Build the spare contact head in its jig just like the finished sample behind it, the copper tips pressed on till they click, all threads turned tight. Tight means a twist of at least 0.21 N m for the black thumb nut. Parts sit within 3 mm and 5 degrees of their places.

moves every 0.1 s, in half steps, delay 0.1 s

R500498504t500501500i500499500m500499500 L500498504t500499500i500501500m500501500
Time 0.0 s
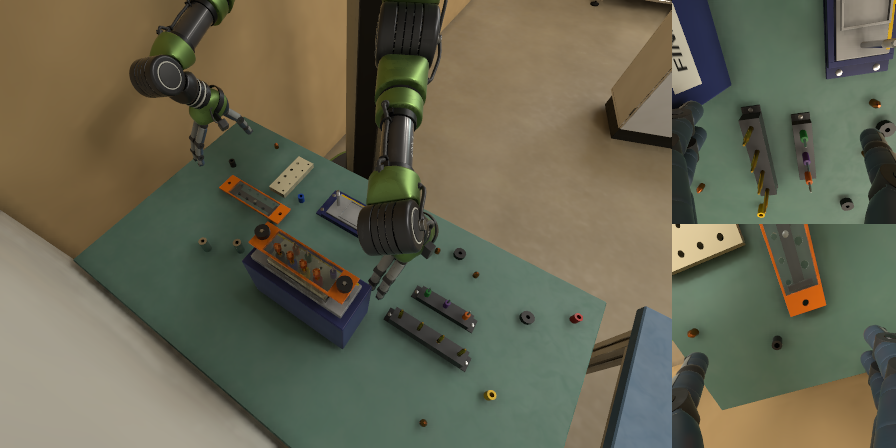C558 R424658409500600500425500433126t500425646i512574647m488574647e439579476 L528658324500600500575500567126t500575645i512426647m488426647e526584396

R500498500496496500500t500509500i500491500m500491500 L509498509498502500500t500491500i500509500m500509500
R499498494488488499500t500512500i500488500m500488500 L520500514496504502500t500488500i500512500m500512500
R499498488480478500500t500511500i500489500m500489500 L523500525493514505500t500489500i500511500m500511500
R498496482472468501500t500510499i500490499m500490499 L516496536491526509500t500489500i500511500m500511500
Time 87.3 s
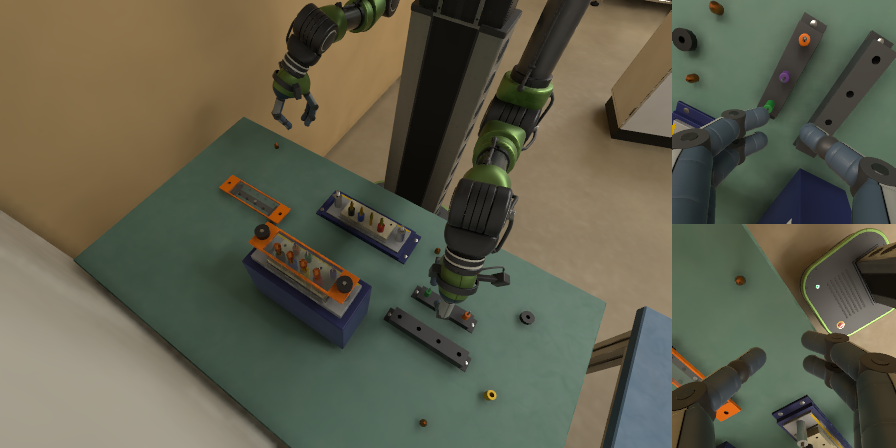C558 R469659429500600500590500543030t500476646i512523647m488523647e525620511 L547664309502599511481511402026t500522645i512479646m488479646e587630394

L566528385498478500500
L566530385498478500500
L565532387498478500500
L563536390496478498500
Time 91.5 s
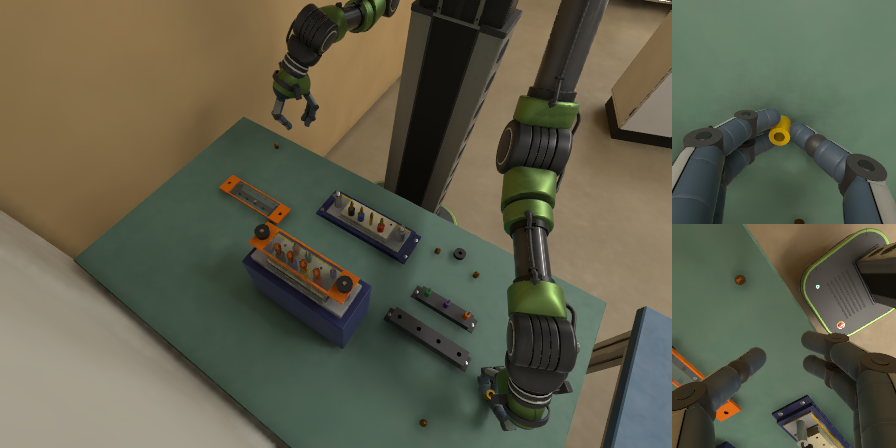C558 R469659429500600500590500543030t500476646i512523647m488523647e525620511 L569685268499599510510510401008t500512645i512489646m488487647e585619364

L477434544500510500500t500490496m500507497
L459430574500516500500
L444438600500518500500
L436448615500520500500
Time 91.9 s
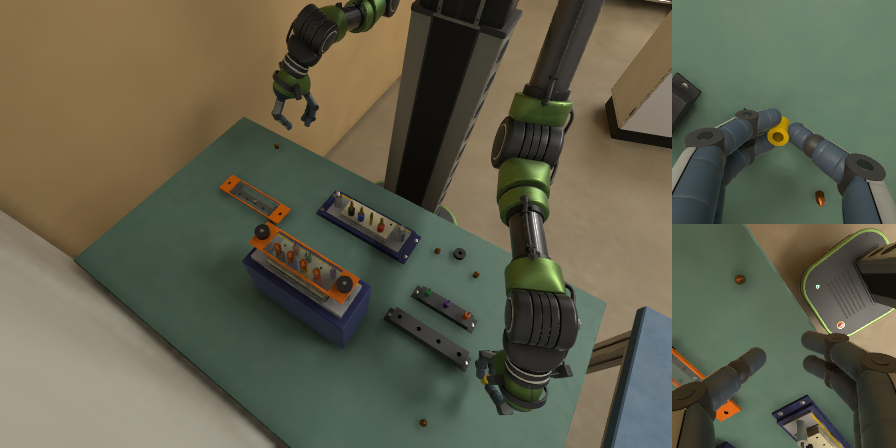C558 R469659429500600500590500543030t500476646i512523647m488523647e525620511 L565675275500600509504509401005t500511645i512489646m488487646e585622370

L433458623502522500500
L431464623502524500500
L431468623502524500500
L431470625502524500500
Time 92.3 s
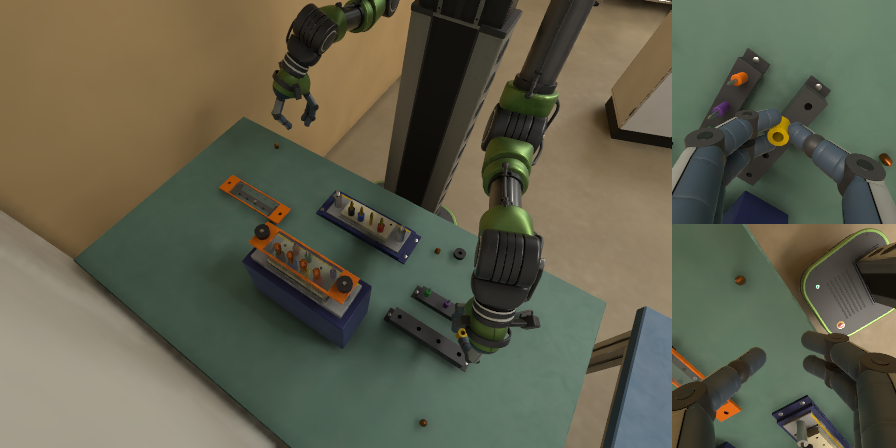C558 R469659429500600500590500543030t500476646i512523647m488523647e525620511 L554668295501600509491509401005t500511645i512489646m488487646e586628385

L431470625502522500500
L431470625502522500500
L431470625502522502500
L431470625502524502500
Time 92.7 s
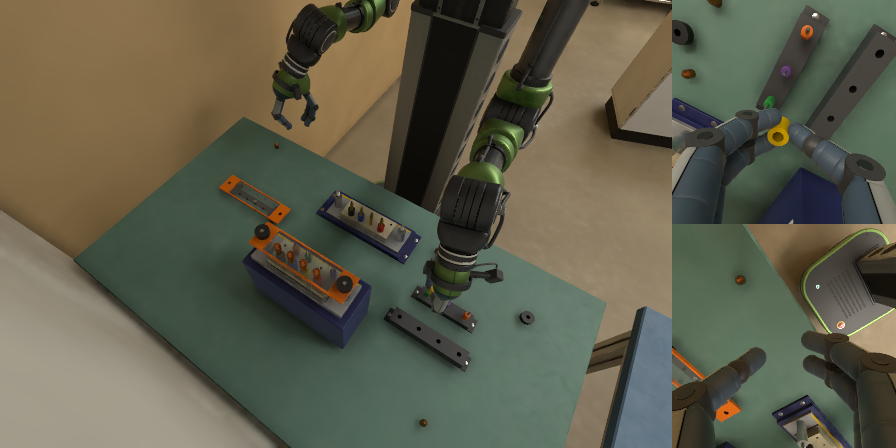C558 R469659429500600500590500543030t500476646i512523647m488523647e525620511 L541663318503600508477509403005t500511645i512489646m488487646e589631399

L431470625502524500500
L431470625502524500500
L429470623502522500500
L431472623502522500500
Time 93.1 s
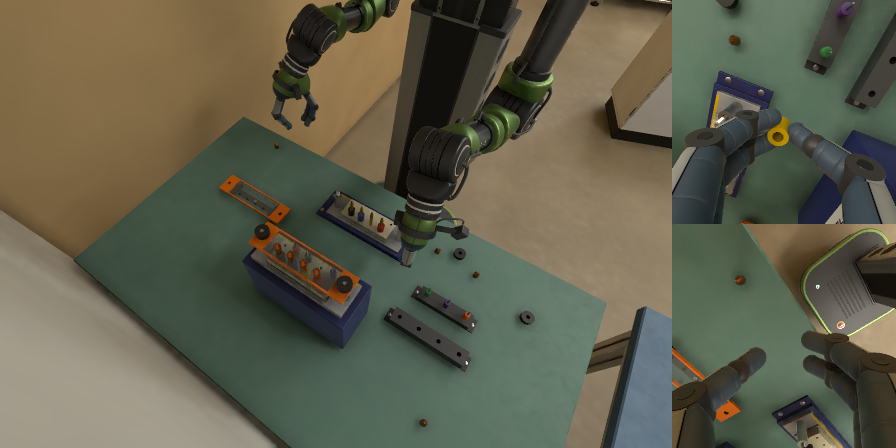C558 R469659429500600500590500543030t500476646i512523647m488523647e525620511 L530658338504600508464509407005t500511645i512489646m488487646e592631406

L429476623502522500500
L432484621502522500500
L444500602502520500500
L459512576502516502500
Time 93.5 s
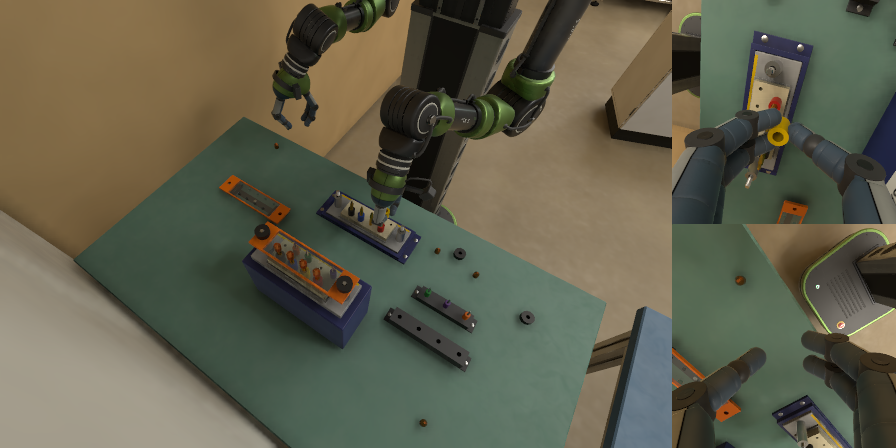C558 R469659429500600500590500543030t500476646i512523647m488523647e525620511 L520655355505600507454509412005t500511645i512489646m488487646e593631408

L475516545
hold
hold
hold
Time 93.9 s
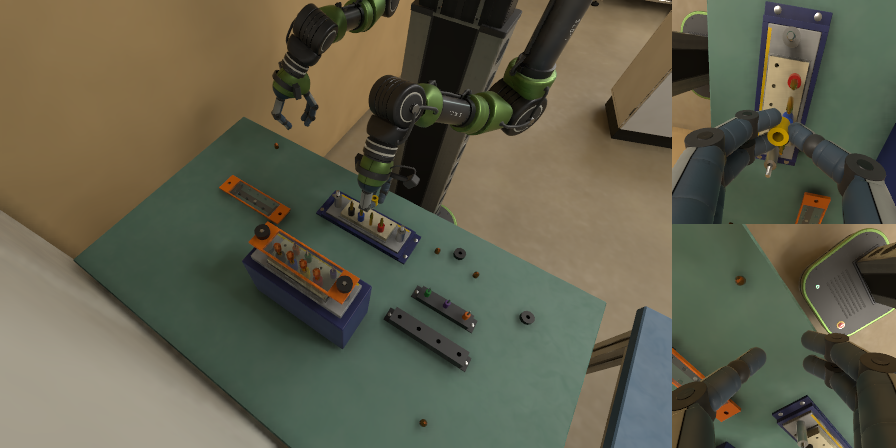C558 R469659429500600500590500543030t500476646i512523647m488523647e525620511 L516657363505600508450509414005t500511645i512489646m488487646e594631409

hold
L500512496
L499524492502500498500
L499532492
L500534496
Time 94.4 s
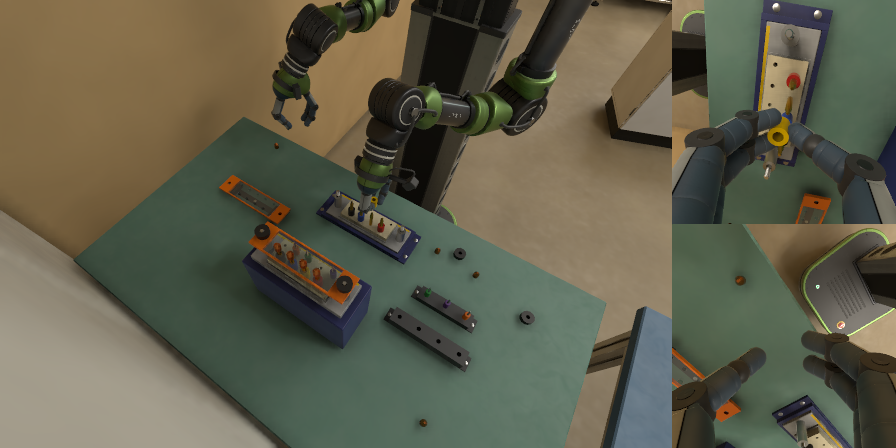C558 R469659429500600500590500543030t500476646i512523647m488523647e525620511 L515658362505600508449510414005t500511645i512489646m488487646e594631409

L500536498
L502540500
L502542500498500502500
L502544500
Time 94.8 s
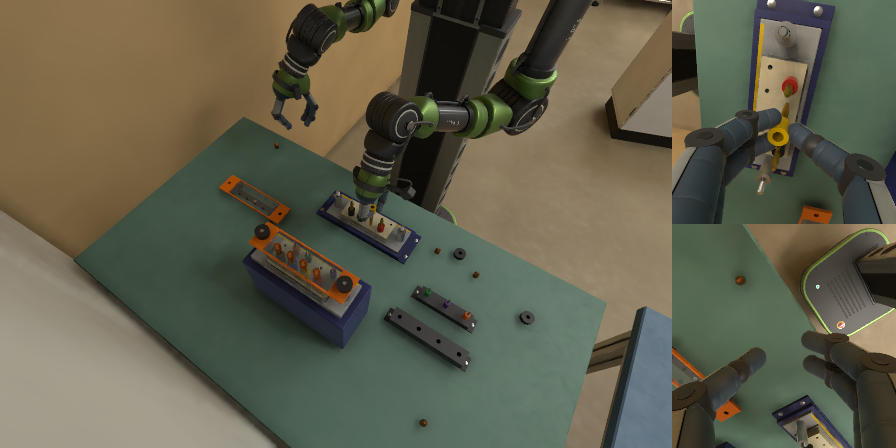C558 R469659429500600500590500543030t500476646i512523647m488523647e525620511 L515665362506599509449511414005t500511645i512489646m488487646e595631409

L502544502
L500542502
L502540500
L502534500t500492497m500508497
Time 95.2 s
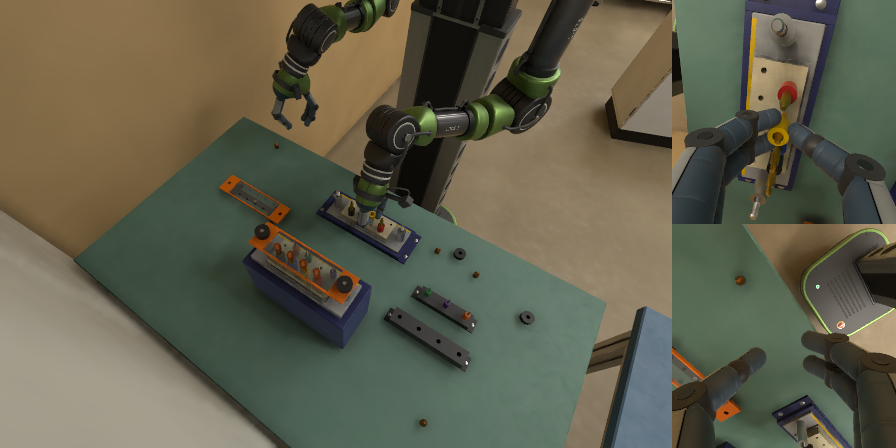C558 R469659429500600500590500543030t500476646i512523647m488523647e525620511 L515673362505600508449510414005t500511645i512489646m488487646e597631410

L502522500
hold
hold
hold
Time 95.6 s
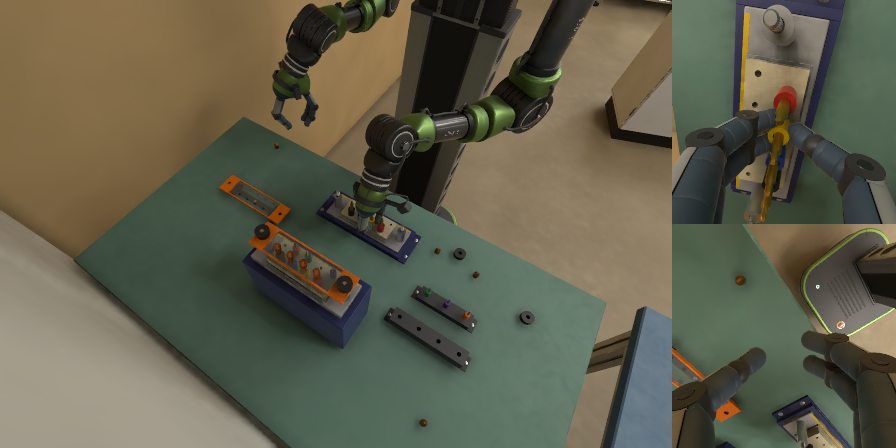C558 R469659429500600500590500543030t500476646i512523647m488523647e525620511 L515676362505600508449510414005t500511645i512489646m488488646e598631411

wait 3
L502500500
hold
hold
L502498500t500496498i500504498m500504498
Lt500499500i500501500m500501500
Lt500501500i500498500m500498500
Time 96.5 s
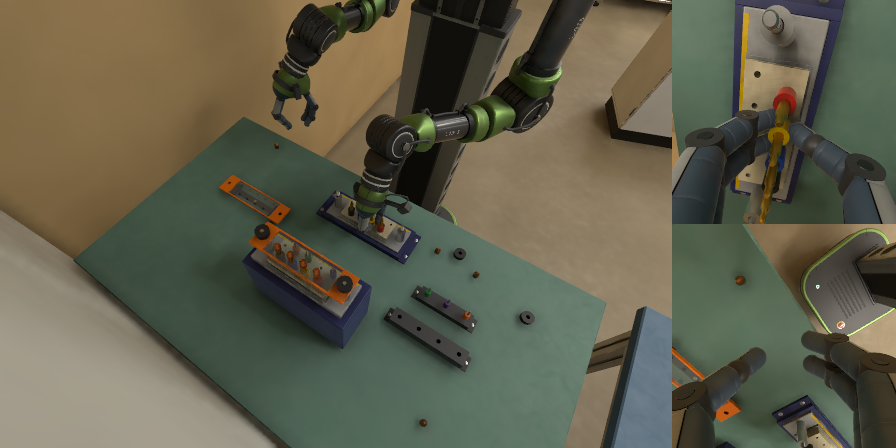C558 R469659429500600500590500543030t500476646i512523647m488523647e525620511 L515676362505600508449510414007t500512645i512489646m488487646e598631411

L500494500t500502500i500497500m500497500
L500472500t500504500i500496500m500496500
L500444500t500506500i500494500m500495500
L505414494500498500500
